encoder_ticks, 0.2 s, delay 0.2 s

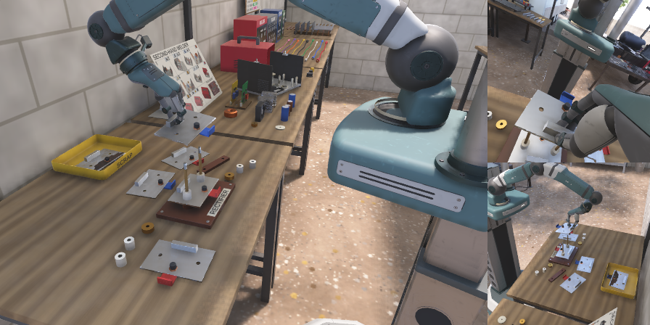R joints -20 57 62 100 -155, 544 142 245, 1 -27 -96, -100 1 -1, 7, tips 15 35 124, 24 55 126, 6 59 124. Torso joints 764. Base. Camera -23 687 552, 48 -73 -49, -83 -56 2
1826,2695,2754,3190,286,7,15,35,124,24,55,126,6,59,124,764,0,0,2048

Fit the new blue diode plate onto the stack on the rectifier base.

1833,2786,2708,3204,174,0,17,54,117,20,41,120,5,52,121,764,0,0,2048
